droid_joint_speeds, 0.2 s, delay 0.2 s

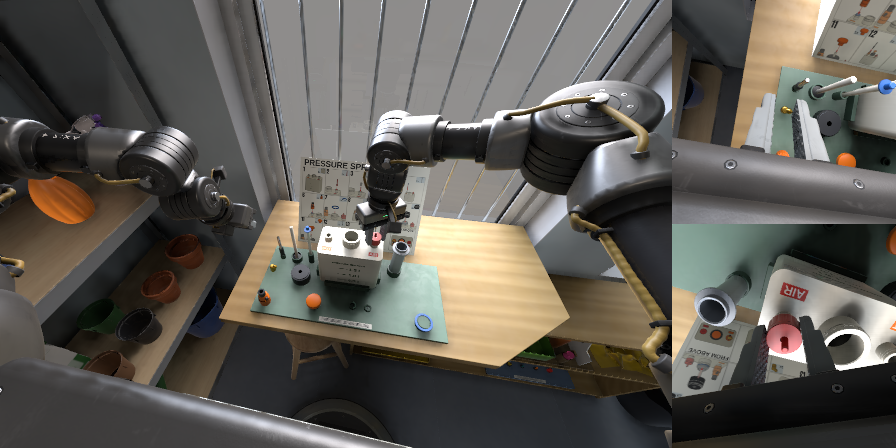R joints 103 -1 -111 80 -71 16 140, 546 -18 200, 0 0 -100, -53 85 0, 31. L joints 107 53 -111 133 -71 -28 -13, 503 319 236, 52 0 -85, -1 -100 0, 19. Torso joints 791. Base. Camera 128 14 687, 67 12 -73, 18 -98 0

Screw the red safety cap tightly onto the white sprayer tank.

[0.00, 0.01, 0.01, 0.03, -0.01, -0.01, 0.04, 0.58, 0.00, 0.00, 0.00, 0.01, 0.00, 0.00, 0.01, 0.83, 0.000, 0.000, 0.000, 0.00]
